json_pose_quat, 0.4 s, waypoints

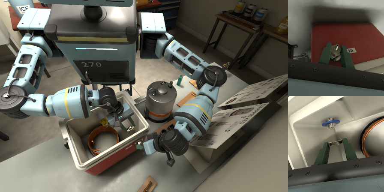R 365 132 907, 15 40 -90, 44 -85 -30, 36. L 457 188 897, -27 -53 -80, 47 -80 37, 25. Base. Camera 703 146 1542, -64 9 -76, 7 100 6
{"right": {"position": [0.365, 0.132, 0.907], "rotation": [0.185, -0.953, -0.208, -0.119], "gripper": 0.036}, "left": {"position": [0.457, 0.188, 0.897], "rotation": [0.244, 0.928, 0.200, -0.200], "gripper": 0.025}, "base": [0.000, 0.000, 0.000]}

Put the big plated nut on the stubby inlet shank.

{"right": {"position": [0.388, 0.145, 0.908], "rotation": [0.194, -0.949, -0.201, -0.148], "gripper": 0.026}, "left": {"position": [0.456, 0.186, 0.897], "rotation": [0.241, 0.929, 0.200, -0.198], "gripper": 0.000}}
